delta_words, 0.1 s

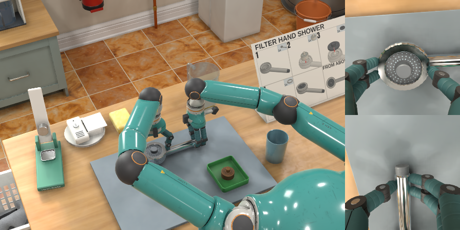R 49 1315 1286, 0 100 0, 41 0 -91, 17, tips 0 -16 145, 12 17 145, -12 17 146. L -96 1293 1219, 0 100 1, 95 0 31, 75, tips 0 49 145, 12 -44 146, -12 -43 146. Base. Camera 1351, -2 68 73, 100 2 0

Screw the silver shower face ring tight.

R left 1 near 1 tipaway 0 close 14t500530484i500473486m500474487 L right 2 cw 17 close 15t500476497i500522497m500520497 B500500500
